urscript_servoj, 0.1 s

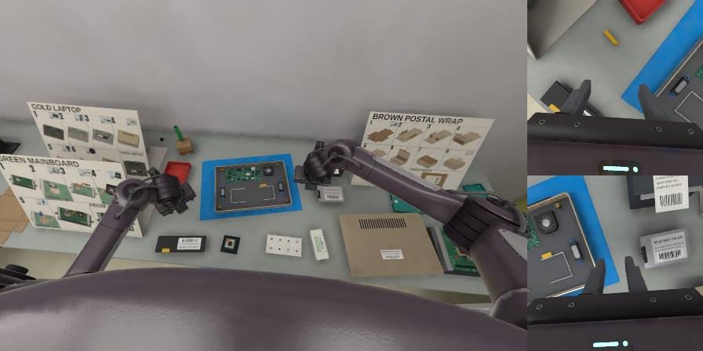R joints 49 30 -74 83 -57 -47 -57, 533 -113 126, 35 -2 -94, -5 -100 0, 28. L joints -12 29 -2 106 -53 -73 -71, 407 317 119, 23 21 -95, 69 -72 1, 68. Torso joints 917. Base. Camera 123 6 813, 52 5 -85, 9 -100 0
servoj([0.8505, 0.5293, -1.2873, 1.4439, -0.9931, -0.8123, -0.9976]) # right
rq_move(191) # right
servoj([-0.2010, 0.5109, -0.0400, 1.8460, -0.9273, -1.2781, -1.2402]) # left
rq_move(98) # left
set_torso([0.917])
set_base([0.000, 0.000, 0.0000])

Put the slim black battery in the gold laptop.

servoj([0.8465, 0.5682, -1.2522, 1.4920, -1.0517, -0.8254, -0.9310]) # right
servoj([-0.2905, 0.4423, -0.0285, 1.8958, -0.8272, -1.3991, -1.0644]) # left
rq_move(79) # left
set_torso([0.916])
set_base([0.000, 0.000, 0.0002])
